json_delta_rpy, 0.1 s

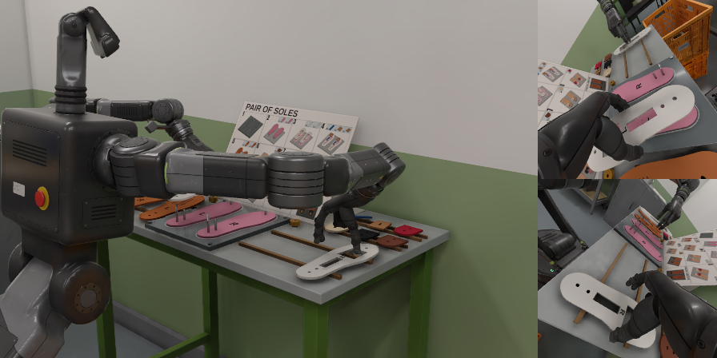R 435 -408 54, 1 0 -100, 1 100 0, 90, tips 15 -6 124, 24 100 126, 6 99 125, -10 40 66, -21 39 59. L 450 82 92, 0 0 -100, -27 96 0, 74, tips 16 -3 124, 24 -91 125, 7 -93 125, -10 -43 56, -22 -42 51. Base. Camera -690 -1274 582, 70 67 -26, 69 -72 -1

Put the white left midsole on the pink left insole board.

{"left": {"position": {"x": 0.1, "y": -7.4, "z": -1.0}, "rotation": {"roll": 0.2, "pitch": 0.4, "yaw": -4.3}, "grip": 0.62}}
